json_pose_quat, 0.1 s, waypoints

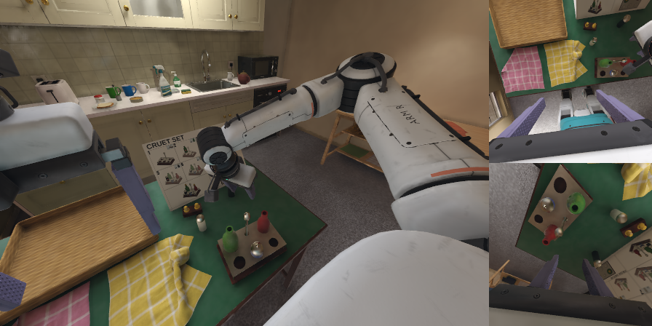R 451 -265 201, 18 -39 -90, 89 46 -2, 60. L 325 49 397, 0 0 -100, 0 -100 0, 128. Base. Head -35 37. Camera 141 -50 605, 65 -46 -60, -58 -81 0
{"right": {"position": [0.451, -0.265, 0.201], "rotation": [0.181, 0.507, 0.834, -0.124], "gripper": 0.060}, "left": {"position": [0.325, 0.049, 0.397], "rotation": [0.001, 1.000, 0.000, 0.000], "gripper": 0.128}, "base": [0.000, 0.000, 0.000], "head": [-0.618, 0.648]}

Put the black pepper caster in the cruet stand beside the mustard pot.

{"right": {"position": [0.481, -0.272, 0.201], "rotation": [0.158, 0.489, 0.852, -0.097]}, "left": {"rotation": [0.000, 1.000, 0.000, 0.000]}}
